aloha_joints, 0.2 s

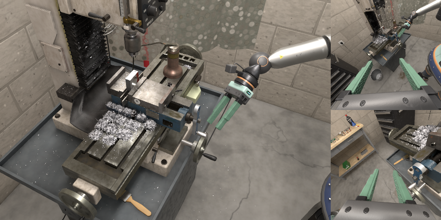R joints 96 136 -112 122 -54 40 -34, 291 -443 1043, 74 35 -57, 10 -90 -42, 42. L joints 72 34 -31 115 -79 83 -18, 389 28 1302, 13 -83 -55, -98 -1 -21, 80. Torso joints 443. Camera 631 92 1755, -22 -65 -73, -95 31 1
[1.256, 0.594, -0.548, 1.999, -1.382, 1.448, -0.322, 1.00, 1.675, 2.370, -1.956, 2.137, -0.944, 0.693, -0.586, 0.52, 0.443]

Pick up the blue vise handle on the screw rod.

[1.260, 0.593, -0.548, 1.996, -1.381, 1.449, -0.321, 1.00, 1.620, 2.396, -2.035, 2.166, -1.039, 0.526, -0.468, 0.52, 0.441]
